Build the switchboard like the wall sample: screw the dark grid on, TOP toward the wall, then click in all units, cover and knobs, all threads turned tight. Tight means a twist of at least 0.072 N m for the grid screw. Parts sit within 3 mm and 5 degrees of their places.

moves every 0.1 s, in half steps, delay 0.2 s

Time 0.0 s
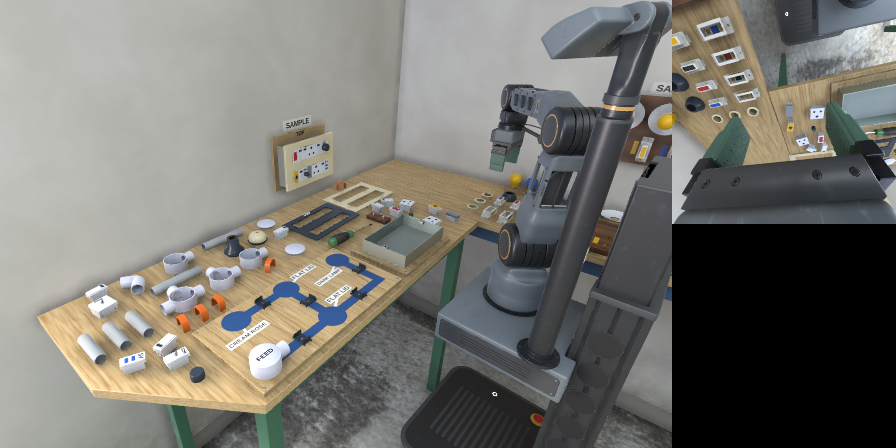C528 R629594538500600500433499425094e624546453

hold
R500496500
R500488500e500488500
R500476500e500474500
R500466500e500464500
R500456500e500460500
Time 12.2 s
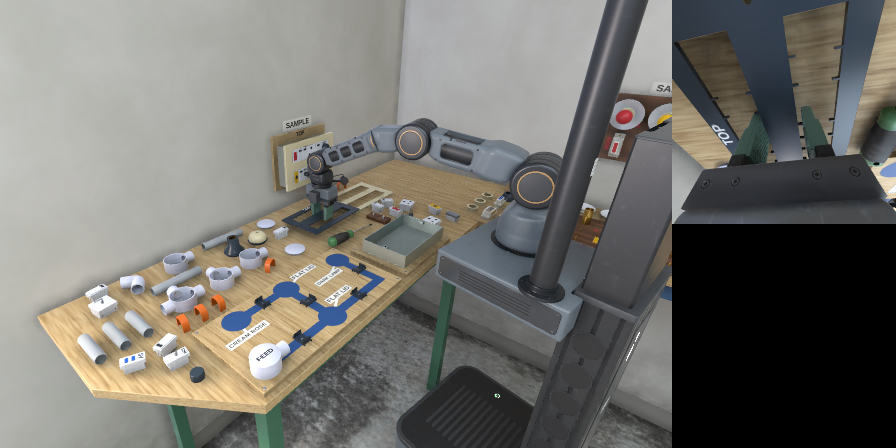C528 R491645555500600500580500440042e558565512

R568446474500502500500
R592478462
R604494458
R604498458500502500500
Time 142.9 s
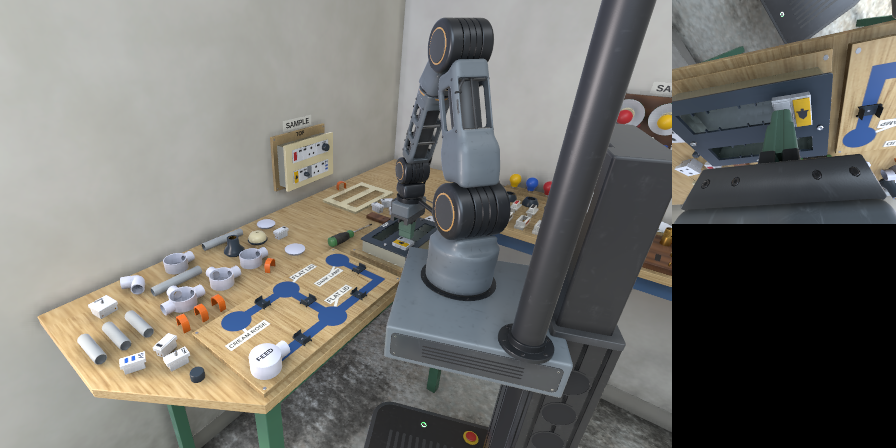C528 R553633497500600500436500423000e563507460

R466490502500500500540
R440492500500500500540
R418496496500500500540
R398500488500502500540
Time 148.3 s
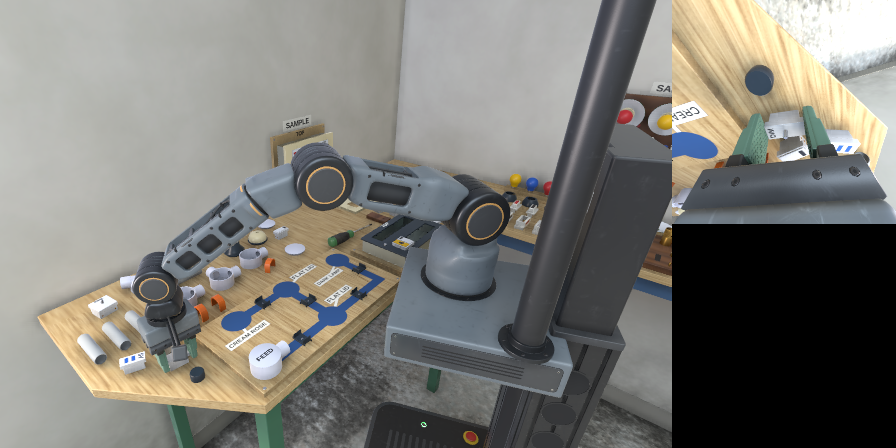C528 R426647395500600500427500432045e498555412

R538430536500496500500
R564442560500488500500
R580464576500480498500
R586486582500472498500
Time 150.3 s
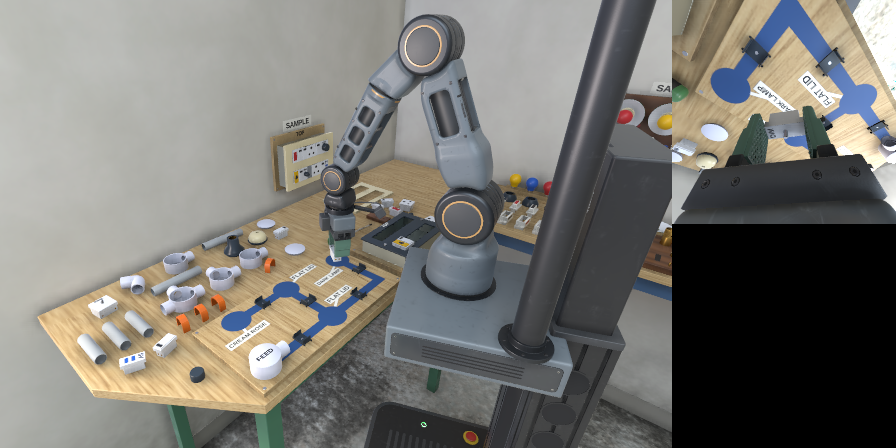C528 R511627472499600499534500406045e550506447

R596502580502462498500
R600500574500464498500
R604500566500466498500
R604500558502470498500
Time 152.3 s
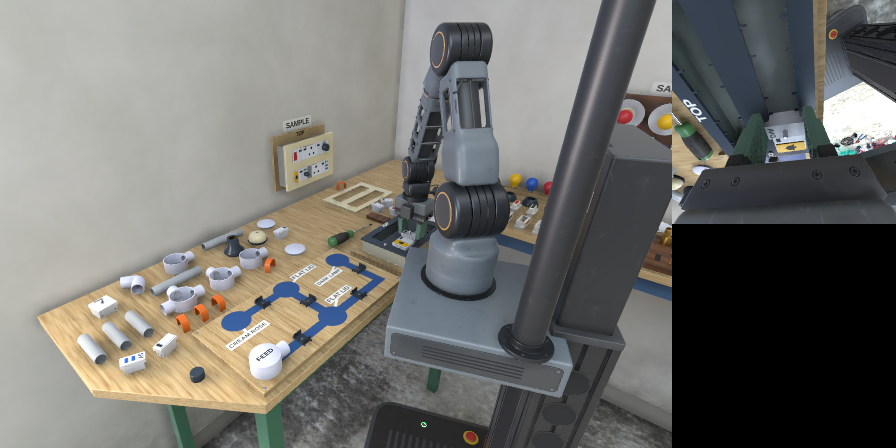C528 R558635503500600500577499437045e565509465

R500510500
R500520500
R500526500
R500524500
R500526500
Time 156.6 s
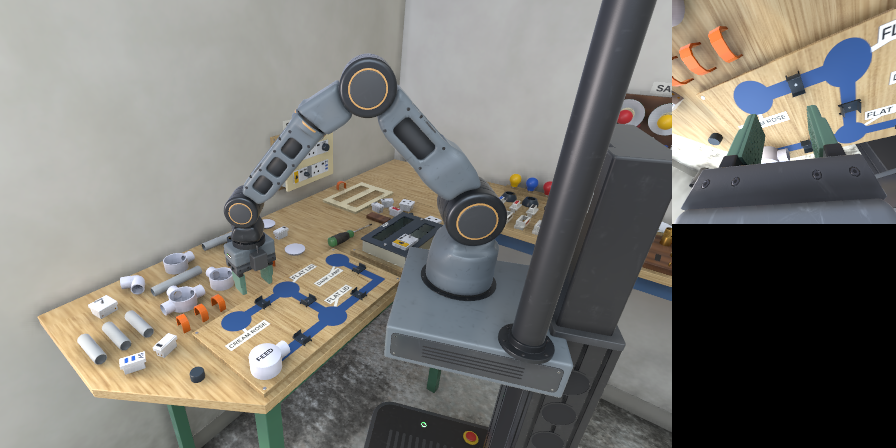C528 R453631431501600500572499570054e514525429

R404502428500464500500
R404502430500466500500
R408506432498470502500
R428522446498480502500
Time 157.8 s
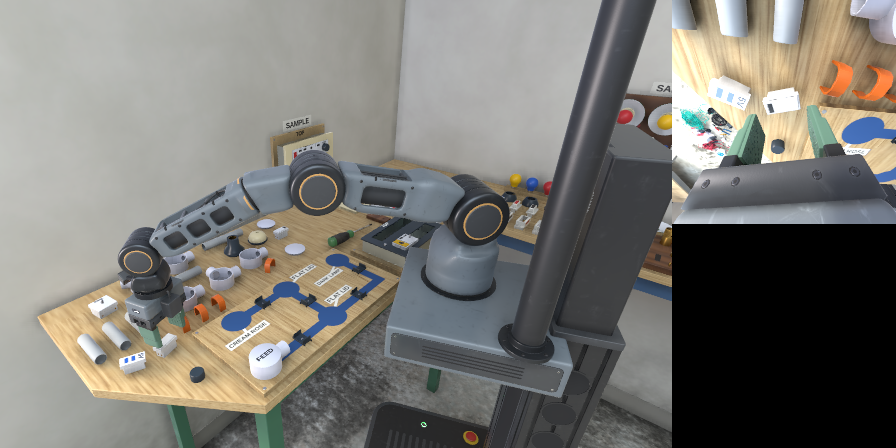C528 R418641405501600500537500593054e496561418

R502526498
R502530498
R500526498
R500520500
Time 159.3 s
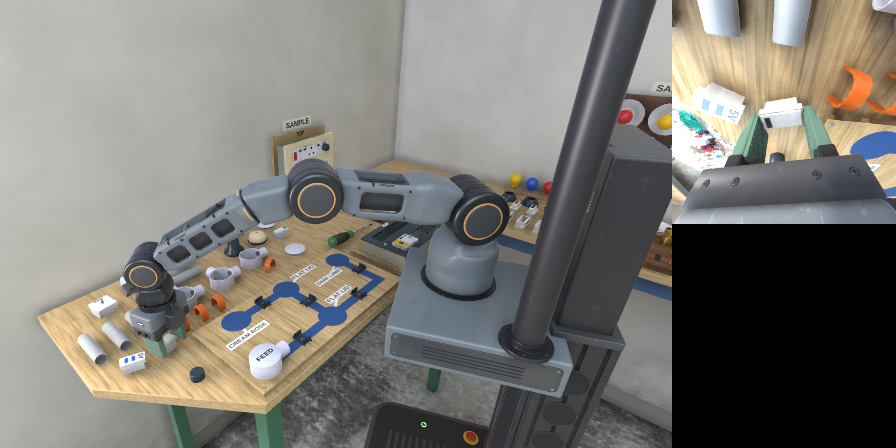C528 R418648404500600500537500593045e495565417

hold
R500482500
R500462502
R504440504
R514428512
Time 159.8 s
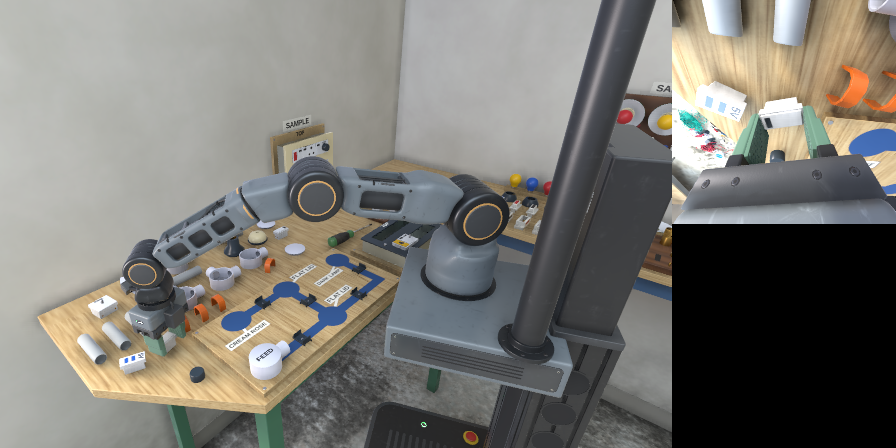C528 R418644404500600500537500593045e495562417

R538426534500506500500
R564438558500514500500
R582464572500524498500
R588486576500532498500
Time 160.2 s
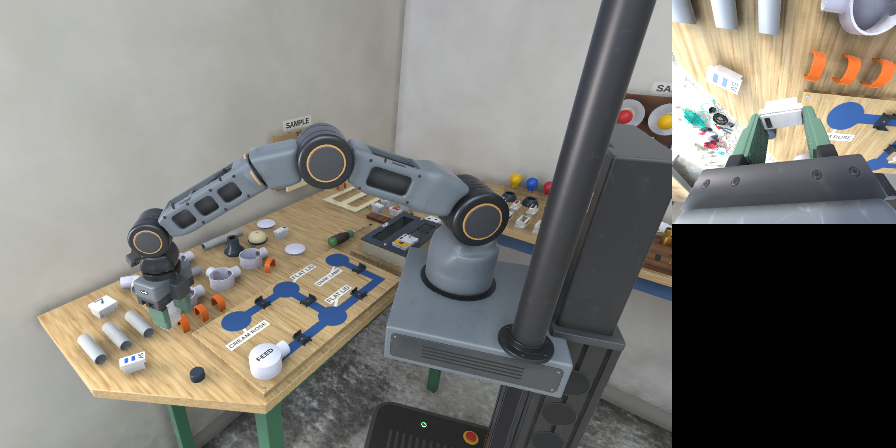C528 R424631410499600500540500592045e499549419

R590498578500538498500
R592500580500542498500
R592502582500544500500
R590502580500546500500
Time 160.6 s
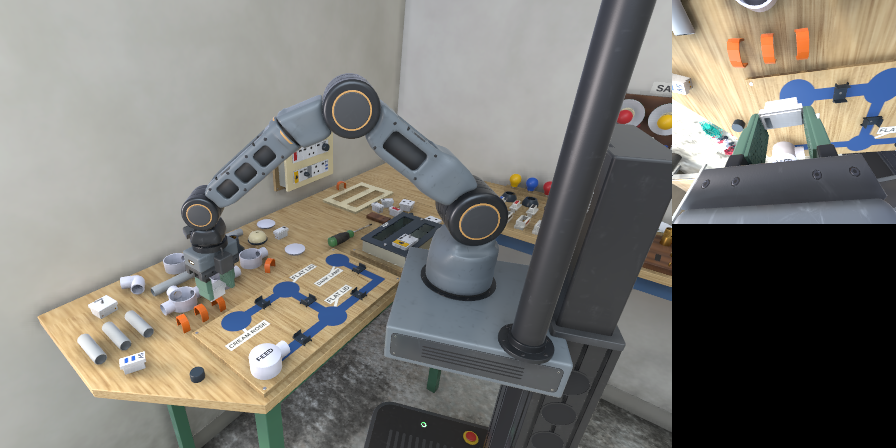C528 R443627426500600500562500579045e511529427

R590500580500548498500
R590500580500550498500
R590502582500550500500
R590502582500550500500
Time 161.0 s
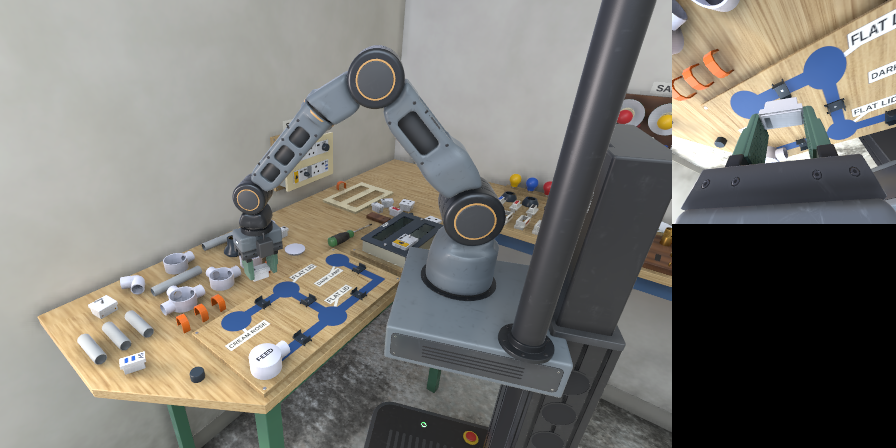C528 R464627444500600500585501552045e522518435

R590502580500550498500
R590502580502550498500
R590500582502550498500
R592500582500550498500
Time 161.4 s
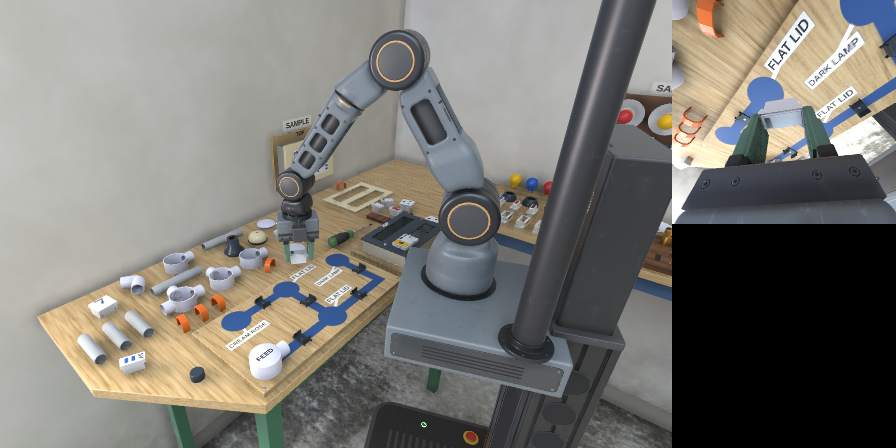C528 R486628463499600500599501512045e535511444

R590500582500550500500
R590500582502548500500
R590502582502546498500
R590502582500544498500
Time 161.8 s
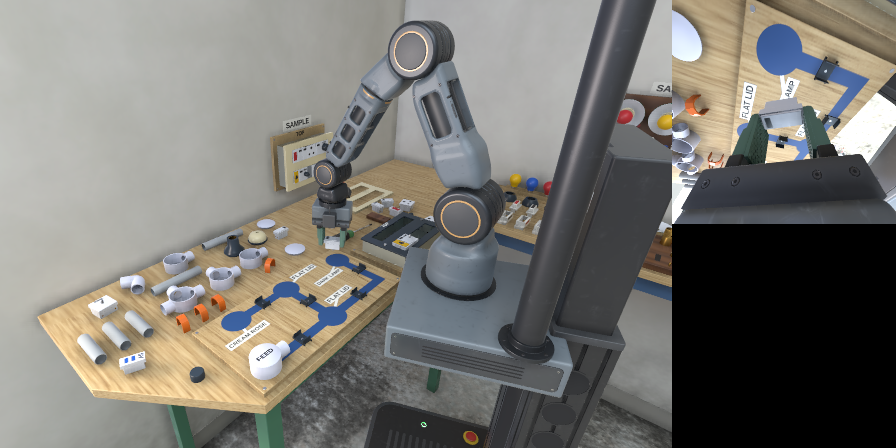C528 R507627481499600500597501475045e545508450

R592500582500542498500
R590500580502538498500
R578502570502530498500
R562506556500522498500
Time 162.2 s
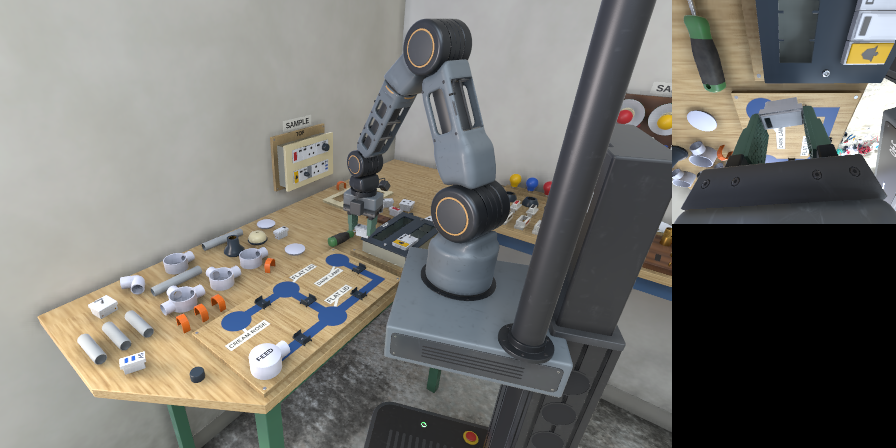C528 R524627496499600499586500449045e551508456

R540512538500514500500
R522518524
R510514512
hold
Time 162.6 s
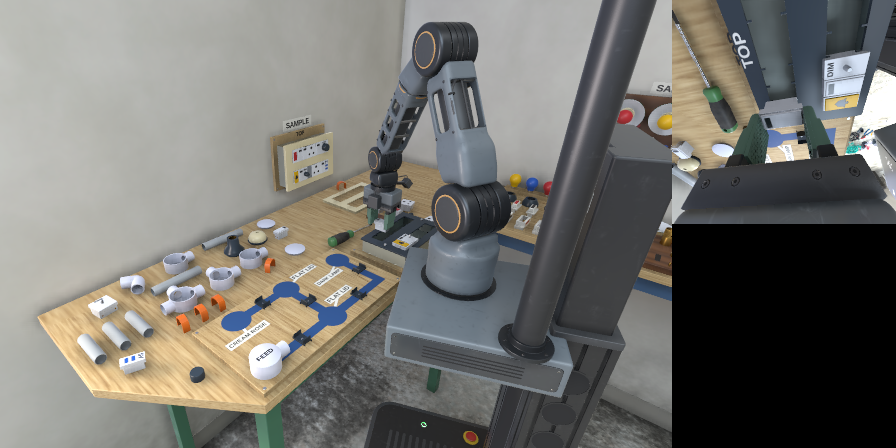C528 R536629506499600500577500437045e556509462

hold
hold
R500510502
R500518500
R500520500
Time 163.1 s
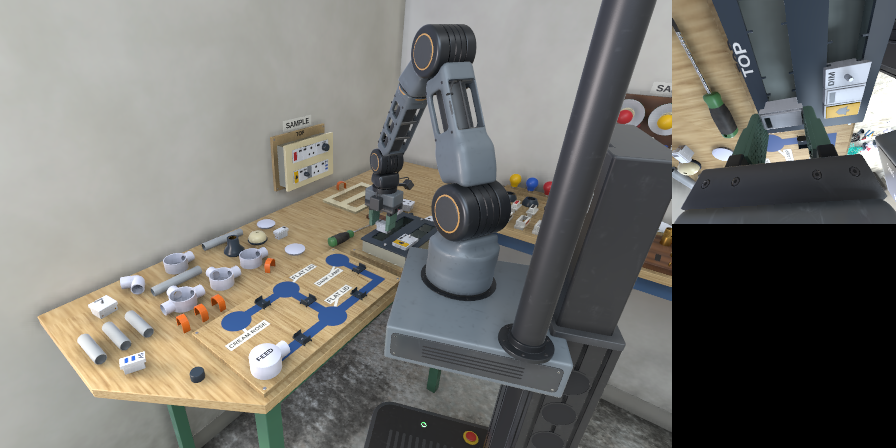C528 R537631507500600500578500437045e556510464

R500516500
R500508500
R500504500
hold
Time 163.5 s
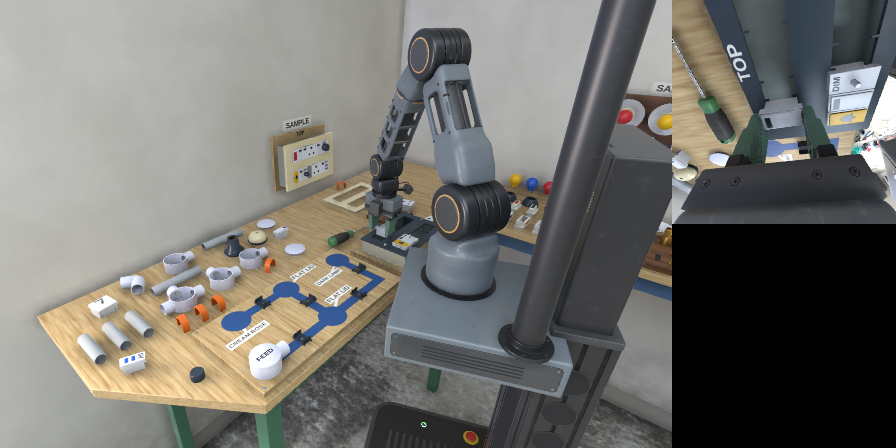C528 R537635507500600500577500437045e555512467

hold
R500510500
R500520500
R500524502
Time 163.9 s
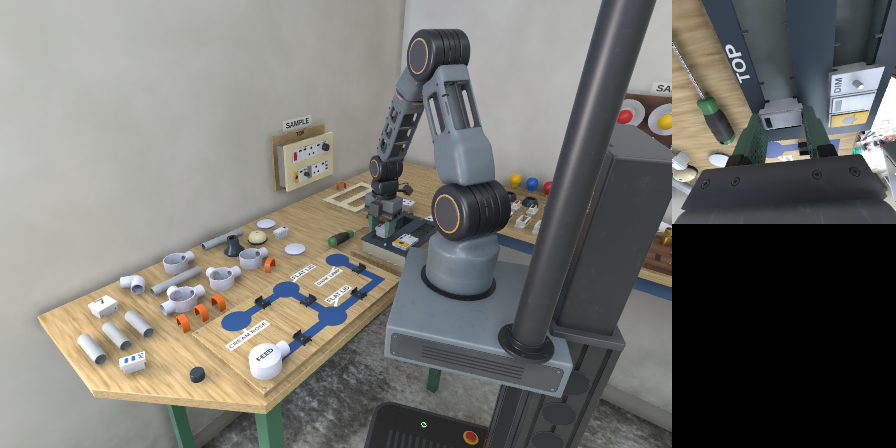C528 R537635507499600500577500437045e554512468

R500524502
R500526502502500500500
R500532502
hold
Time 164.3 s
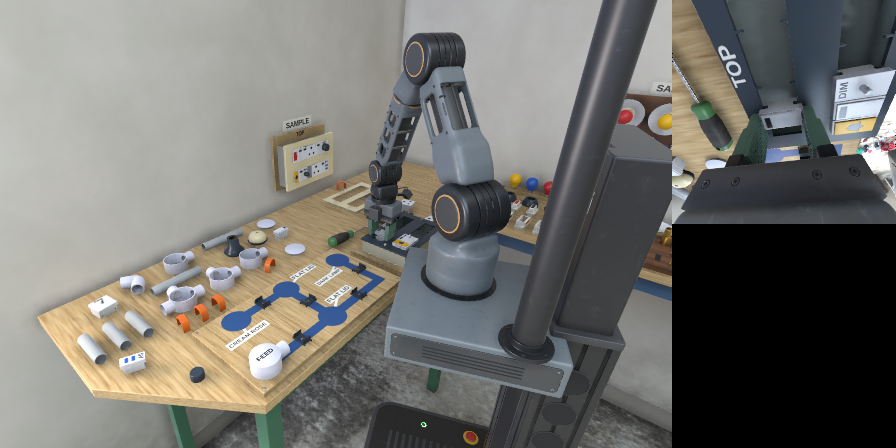C528 R537638507500600500577500437045e553514470

R500530502
R500520502
R500510502496500500510
R500502502498500500509
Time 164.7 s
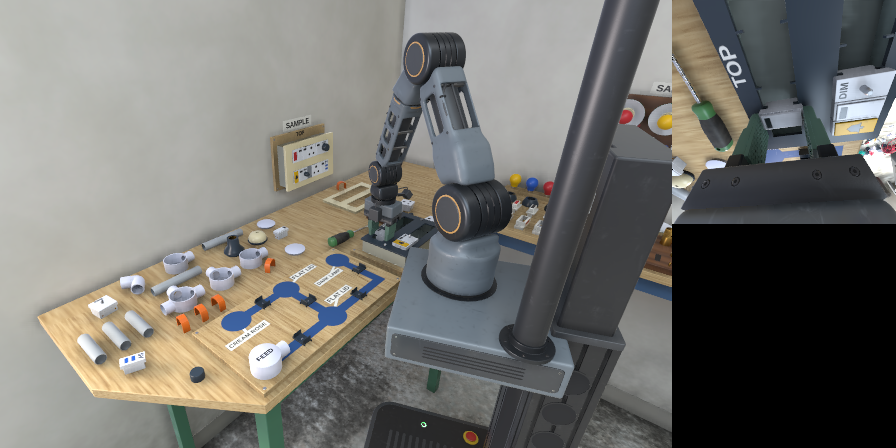C528 R537638507500600502577501437045e553514470

R500498502498500502500
hold
hold
R500498500
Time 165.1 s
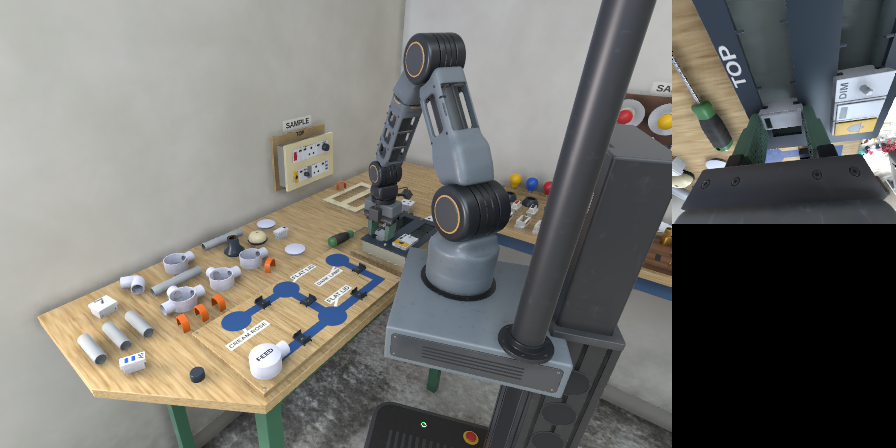C528 R537638507500600501577501437053e553514469

hold
hold
hold
R498482500
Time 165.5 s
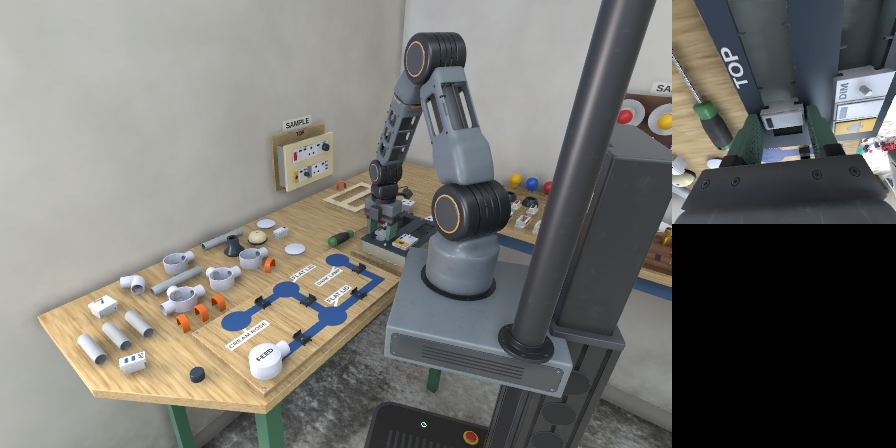C528 R537638507500600500577500437054e554514469

R492466500500502500500
R464470508500512500500
R432482518500526500500
R404492526500548500500
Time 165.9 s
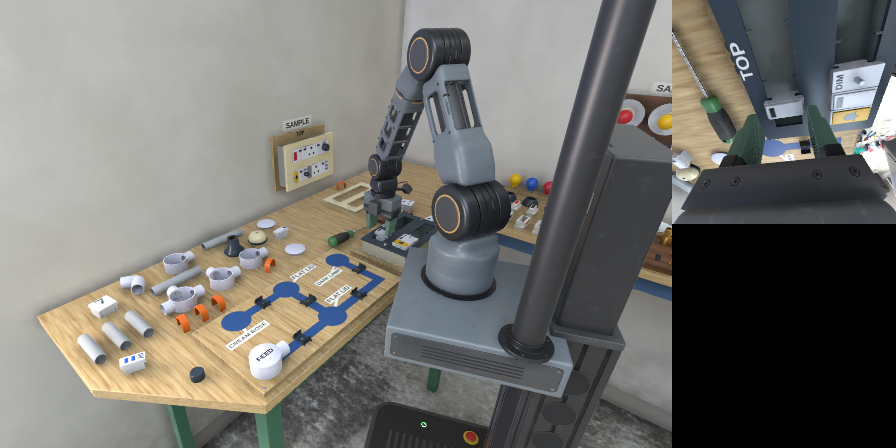C528 R535633507500600500576500435054e554512466

R390498528500566500500
R388500528500572500500
R390500528500574502500
R394500528500576502500
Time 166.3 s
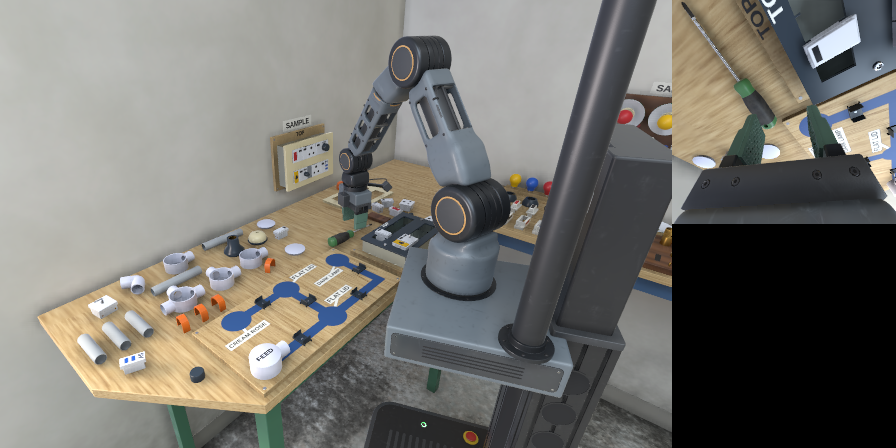C528 R514632513501600500545500411054e546515468

R396500528500576502500
R396500528500576502500
R392500528500576502500
R386502530500574500500
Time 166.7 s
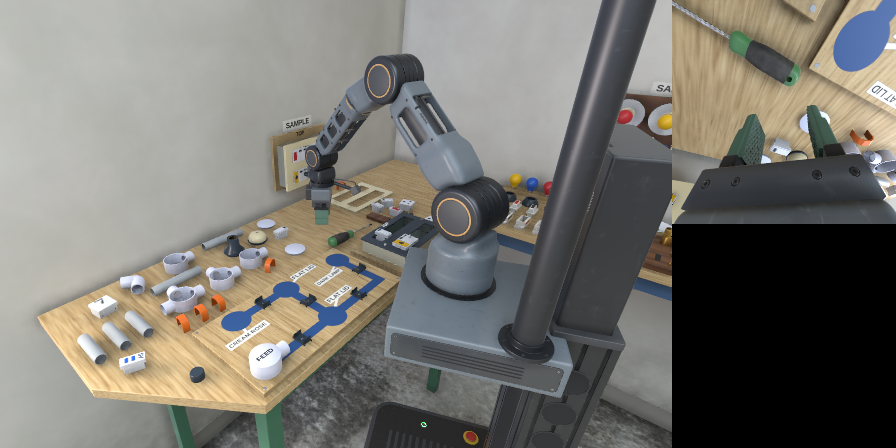C528 R487631521500600500482500402054e531527473

R388506530500568500500
R412520524500548502500
R440536516500524502500
R470542508502510502500
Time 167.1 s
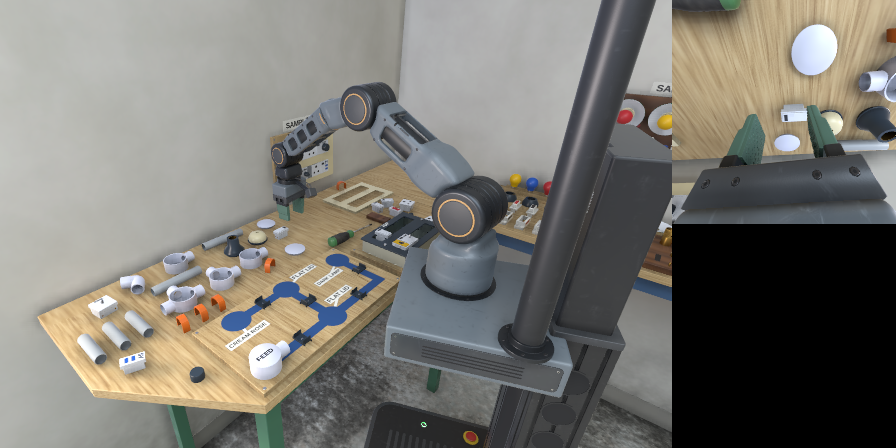C528 R464633527501600500438500421054e519543477

R490538504
R500520502
R502506502
R502500500
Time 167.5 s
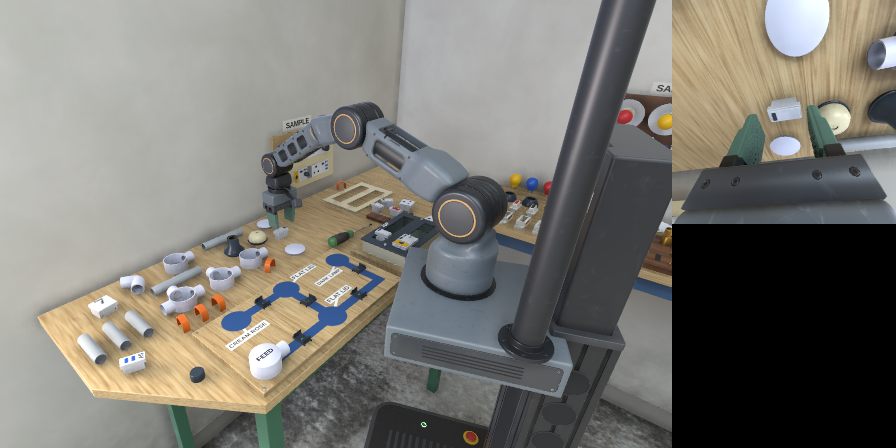C528 R460641528500600500435500424054e516550478

hold
R500502500
R500512500
R500524500498498500500
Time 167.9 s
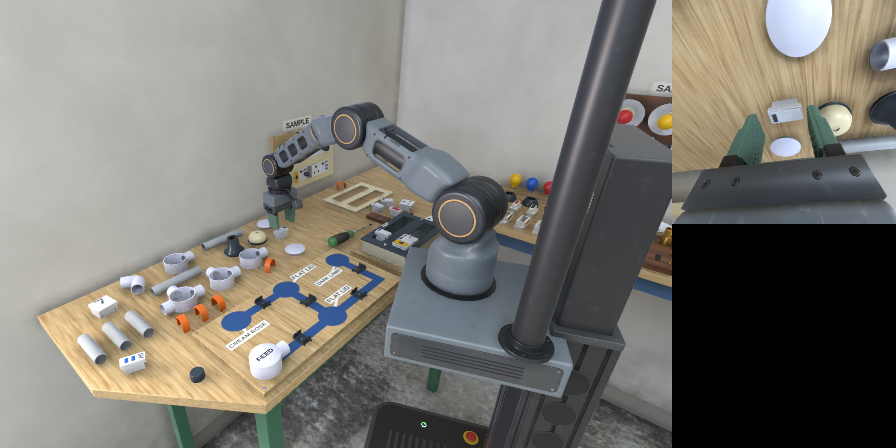C528 R460641528500600500435500424054e516550478

R500528500
R500528500
R500520500
R500512498
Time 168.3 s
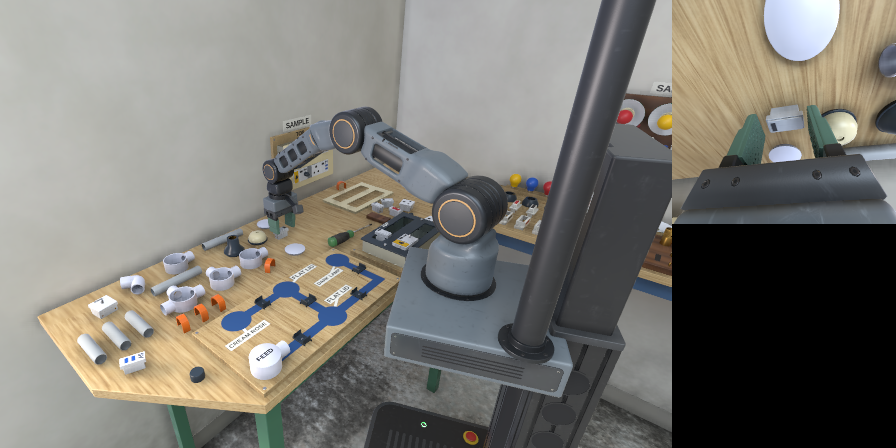C528 R460646528500600499435500424054e515553479

R500504500
hold
hold
R500500500500500500478
hold
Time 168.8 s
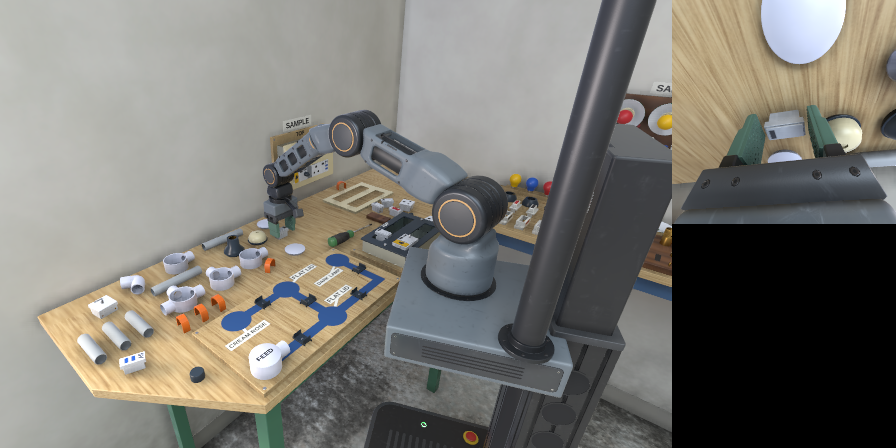C528 R460648528500600500435500424054e515555480

hold
hold
hold
hold
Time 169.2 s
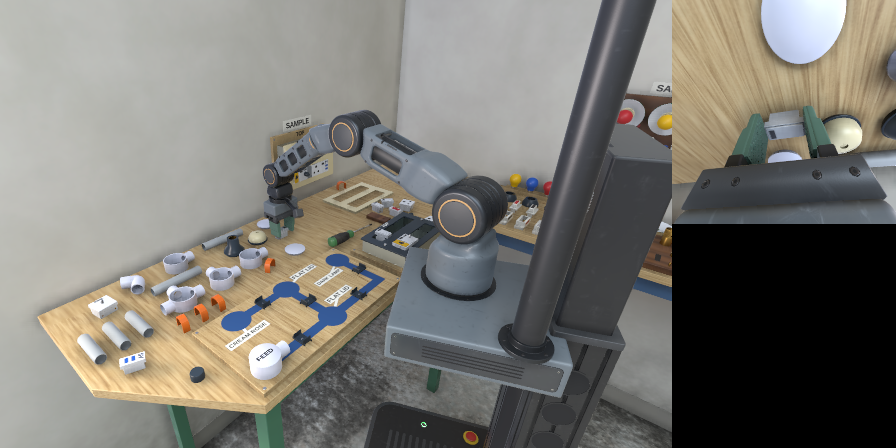C528 R460648528500600500435500424045e515555480

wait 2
R500484500
R500462500
R506440498
R516428496500498500500
R548428494500490500500
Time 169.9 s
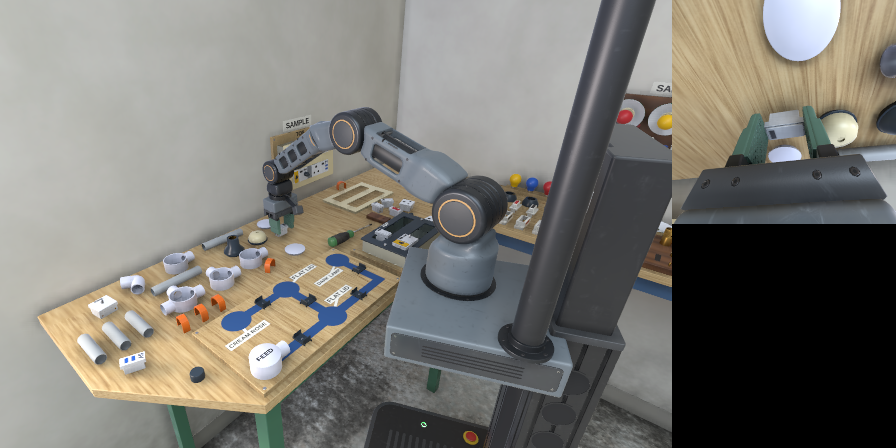C528 R461643528500600500435500424045e516549478

R582440490500478498500
R604464486500458498500
R612486484500440498500
R614498484500432498500
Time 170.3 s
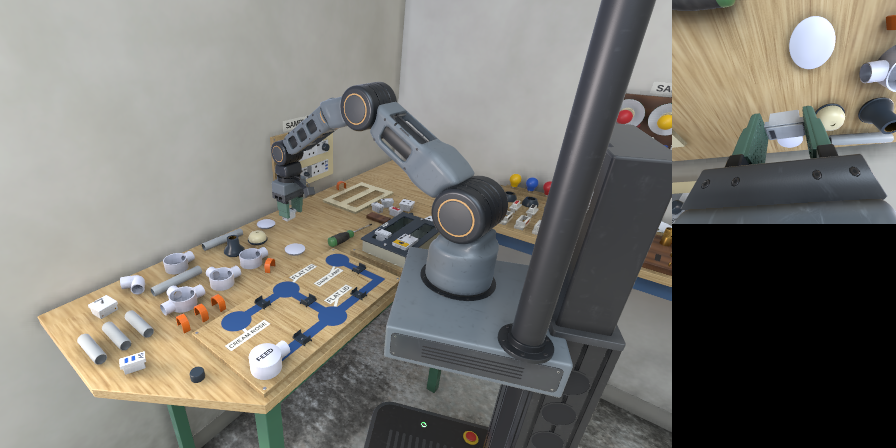C528 R474628526500600500446500416045e527532475

R612500484500430498500
R608502484500428498500
R604502486500426500500
R604502486498428500500
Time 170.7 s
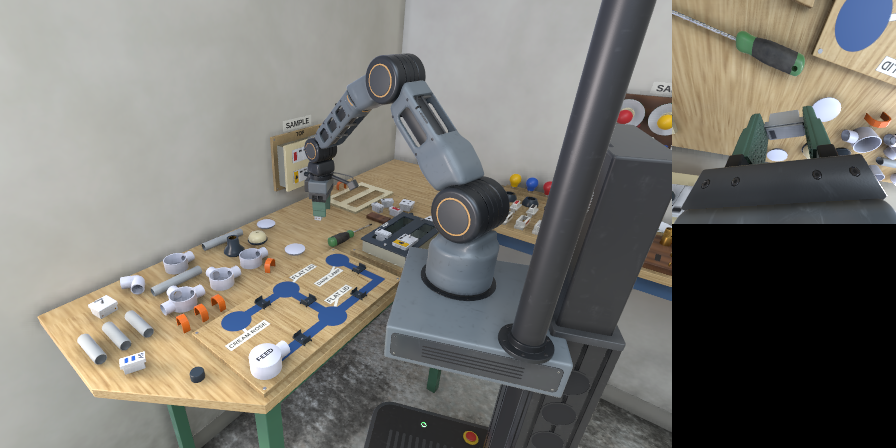C528 R498627522500600501494501400045e539520471

R606500486500428498500
R610500484500430498500
R612500484500434498500
R598502486500444498500
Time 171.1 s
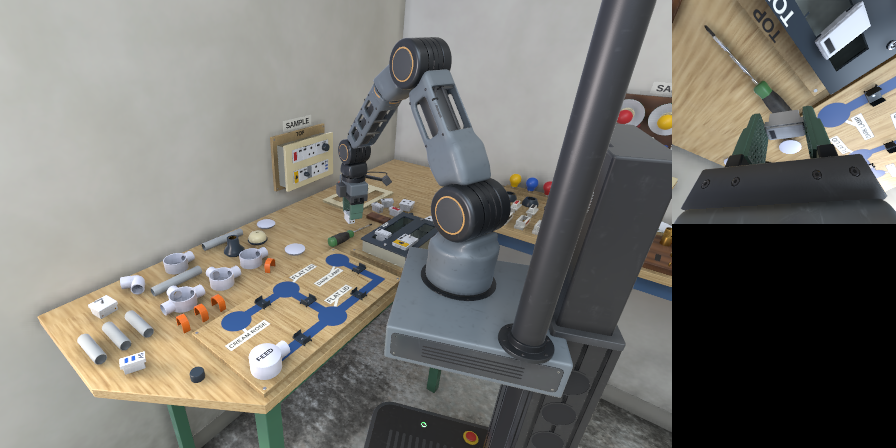C528 R519628519499600500542500409045e548515469

R578506490500458498500
R552514494500478498500
R530518496
R512514498500498500500
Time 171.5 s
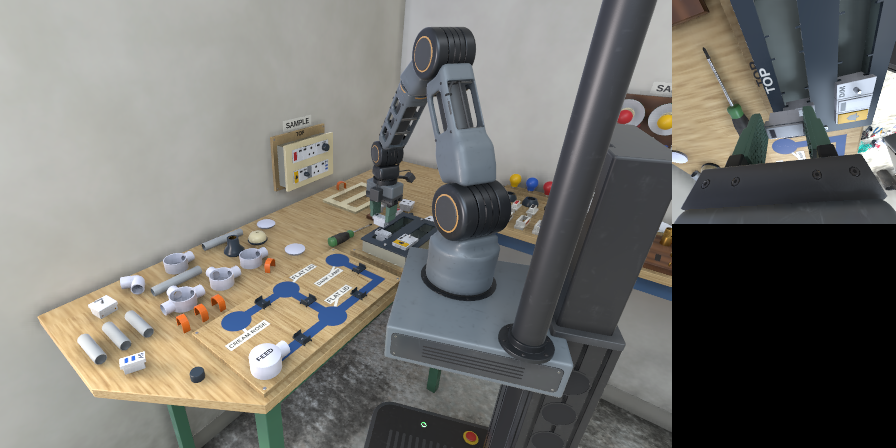C528 R540628516500600500575500434045e558511466

hold
hold
hold
hold
